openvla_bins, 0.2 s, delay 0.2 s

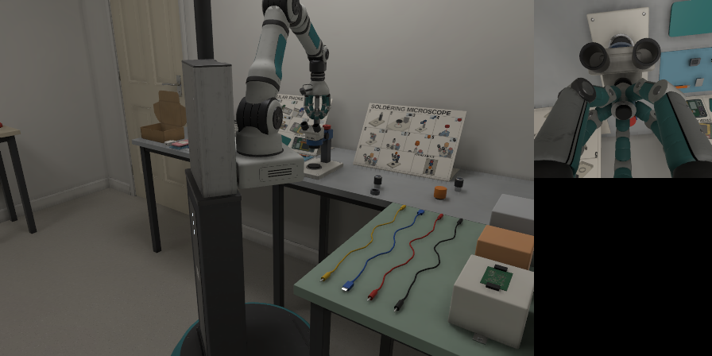R 213 -264 1700, 3 93 37, 13 -37 92, 21, tips 0 -17 145, 17 -5 146, 11 16 145, -11 15 146, -17 -6 145. Base. Camera 1336, -2 -94 -34

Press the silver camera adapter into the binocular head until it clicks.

128 132 129 128 128 128 37 128 128 128 128 128 128 128 128 128 128 128 128 128 128 128 128 128 128
